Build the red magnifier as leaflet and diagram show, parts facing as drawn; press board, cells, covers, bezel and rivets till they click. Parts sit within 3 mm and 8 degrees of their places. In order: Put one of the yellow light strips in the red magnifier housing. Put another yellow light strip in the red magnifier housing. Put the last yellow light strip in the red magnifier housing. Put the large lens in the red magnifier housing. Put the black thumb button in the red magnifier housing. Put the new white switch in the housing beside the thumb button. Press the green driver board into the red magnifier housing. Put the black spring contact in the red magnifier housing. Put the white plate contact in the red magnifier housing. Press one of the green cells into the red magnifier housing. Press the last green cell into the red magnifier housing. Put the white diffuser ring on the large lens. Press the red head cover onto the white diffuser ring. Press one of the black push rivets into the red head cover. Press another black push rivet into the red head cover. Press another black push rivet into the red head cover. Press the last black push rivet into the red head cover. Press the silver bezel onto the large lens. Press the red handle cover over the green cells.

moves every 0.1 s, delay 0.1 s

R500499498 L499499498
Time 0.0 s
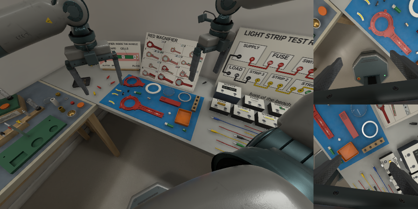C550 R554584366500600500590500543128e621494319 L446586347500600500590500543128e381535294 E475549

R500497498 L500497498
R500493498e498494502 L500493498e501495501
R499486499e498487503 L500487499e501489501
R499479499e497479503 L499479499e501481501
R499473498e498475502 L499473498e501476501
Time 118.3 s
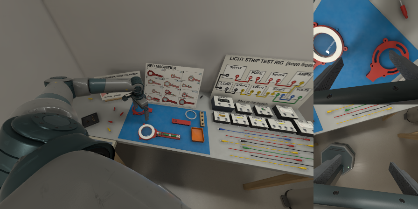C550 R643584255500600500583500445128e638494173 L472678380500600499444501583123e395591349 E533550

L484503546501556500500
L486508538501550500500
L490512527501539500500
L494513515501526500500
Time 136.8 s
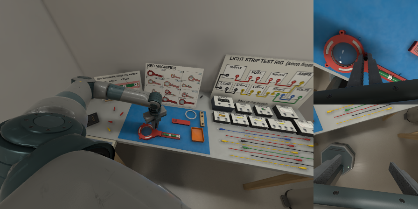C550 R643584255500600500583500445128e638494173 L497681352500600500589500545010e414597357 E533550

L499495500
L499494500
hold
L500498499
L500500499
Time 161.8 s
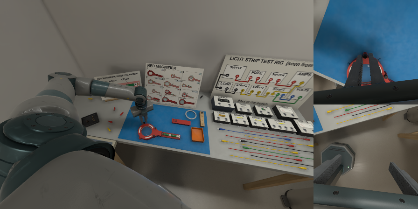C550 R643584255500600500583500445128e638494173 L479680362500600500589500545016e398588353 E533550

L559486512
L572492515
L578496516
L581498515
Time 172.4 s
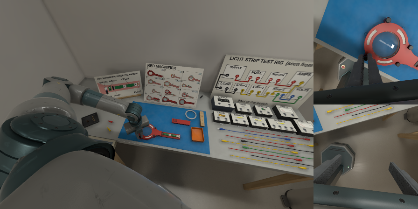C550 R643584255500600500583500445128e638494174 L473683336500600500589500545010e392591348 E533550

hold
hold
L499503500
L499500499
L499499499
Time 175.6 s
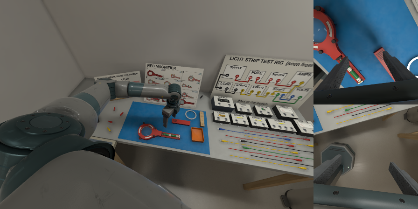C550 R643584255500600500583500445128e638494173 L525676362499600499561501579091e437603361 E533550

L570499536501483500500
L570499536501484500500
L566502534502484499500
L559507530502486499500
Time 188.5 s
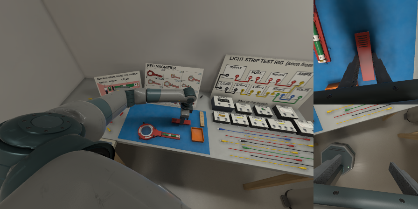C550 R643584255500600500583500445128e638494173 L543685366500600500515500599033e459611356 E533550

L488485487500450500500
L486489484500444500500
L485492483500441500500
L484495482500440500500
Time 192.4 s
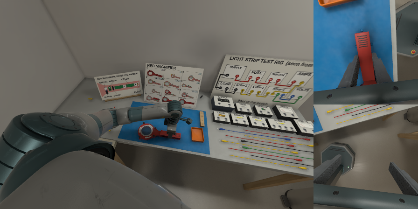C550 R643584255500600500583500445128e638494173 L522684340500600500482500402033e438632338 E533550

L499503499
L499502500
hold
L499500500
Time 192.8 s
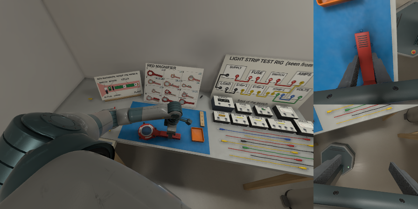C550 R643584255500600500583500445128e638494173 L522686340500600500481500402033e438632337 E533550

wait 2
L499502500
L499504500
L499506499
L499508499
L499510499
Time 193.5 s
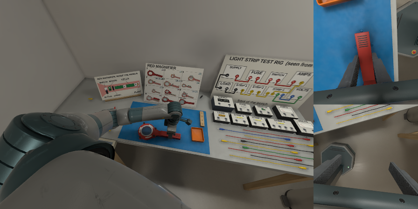C550 R643584255500600500583500445128e638494173 L522686341500600500481500402033e438632337 E533550

L499512499
hold
L499511500
L499506500
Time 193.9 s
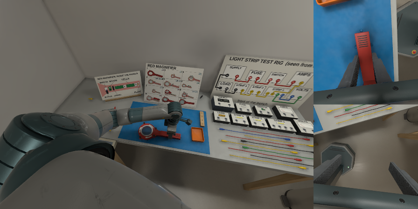C550 R643584256500600500583500445128e638494174 L522686341500600500481500402033e438632338 E533550

L499501500
L499500500
hold
hold
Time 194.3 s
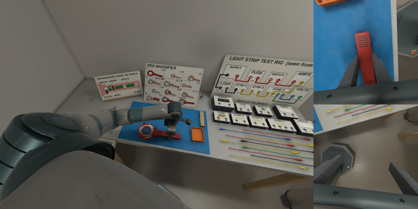C550 R643584255500600500583500445128e638494174 L522686341500600500481500402033e438632337 E533550

hold
hold
hold
L499500499500500500510
L499500499500500500506
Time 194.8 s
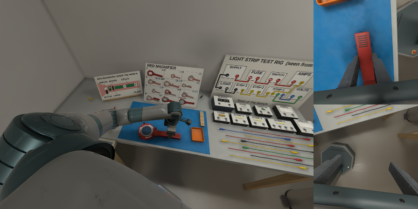C550 R643584255500600500583500445128e638494173 L522686340500600500481500402033e438632337 E533550

hold
hold
L499498500
hold
L499495500
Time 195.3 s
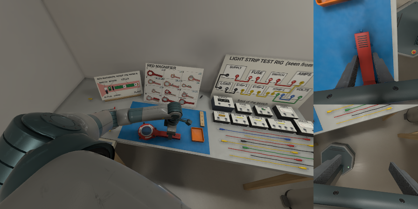C550 R643584255500600500583500445128e638494173 L522686340500600500482500402039e438632337 E533550

L499492500
L499487500
L499483500500502500500
L498475499500507500500
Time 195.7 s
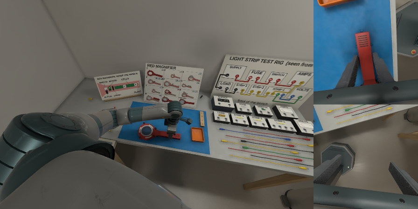C550 R643584255500600500583500445128e638494173 L522684340500600500482500402039e438632337 E533550

L497466498500514500500
L493454497500522500540e502478524
L489445495500530500540e498464534
L483443492500533500536e492451542
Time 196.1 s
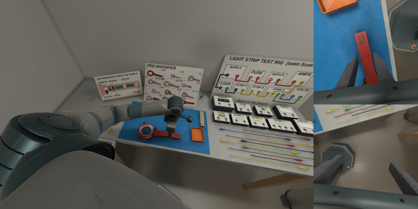C550 R643584255500600500583500445128e638494173 L522676340500600500472500404040e439628342 E533550

L477448489500532500500e487444543
L474460487499527501500e483447537
L474474487499521501500e482459525
L480486490499514501500
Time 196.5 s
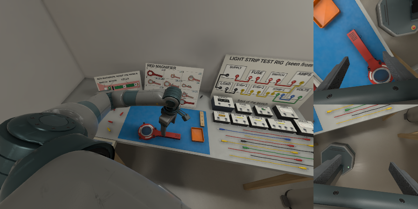C550 R643584255500600500583500445128e638494173 L515657337501600501438501422090e435612355 E533550

L487494493
L494497497499503500500
hold
hold
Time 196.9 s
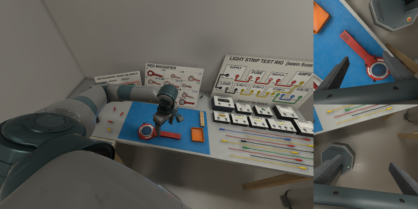C550 R643584255500600500583500445128e638494173 L511654335500600500429500430090e432606358 E533550

hold
hold
hold
hold
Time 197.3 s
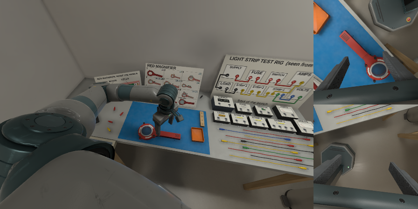C550 R643584255500600500583500445128e638494173 L511654335500600500429500430090e431606358 E533550

hold
hold
hold
hold
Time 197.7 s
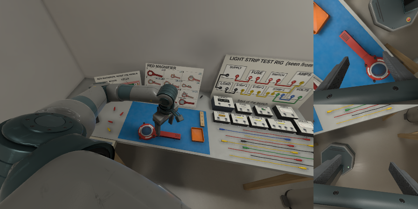C550 R643584255500600500583500445128e638494173 L511654335500600500429500430090e431606358 E533550

hold
hold
hold
hold
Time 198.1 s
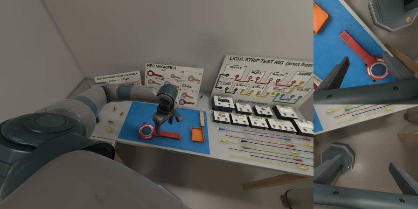C550 R643584255500600500583500445128e638494173 L511654335500600500429500430090e431606358 E533550

done
